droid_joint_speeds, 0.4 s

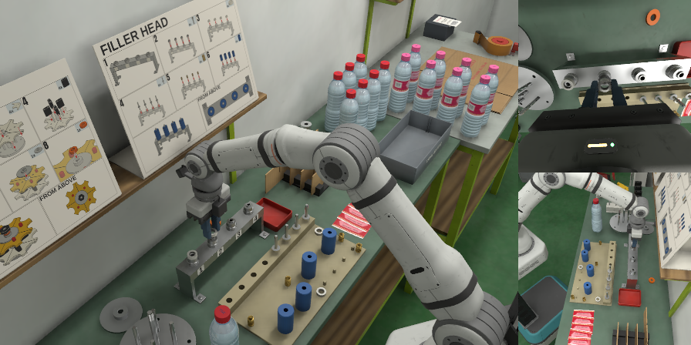R joints 50 41 79 0 60 2, 462 -482 148, 0 0 -100, -79 -61 0, 23. Torso joints 523. Base. Camera 589 449 1084, -21 -75 -63, -96 27 -1

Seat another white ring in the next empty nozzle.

[0.00, 0.04, 0.02, 0.00, -0.06, 0.00, 1.00, 0.000, 0.000, 0.000, 0.000]
